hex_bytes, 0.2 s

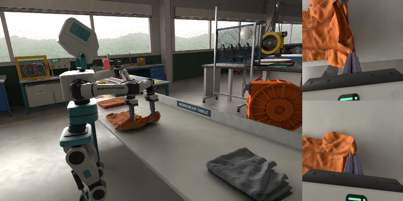R -10 490 1452, 6 99 10, 55 5 -83, 3. L -169 491 1347, -3 100 5, 55 6 -84, 3. Base. Camera 1417, -1 25 97, 100 5 0

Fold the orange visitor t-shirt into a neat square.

7ED8A88C57FC81B7FFFFF8028B48BA800800800F53800800800
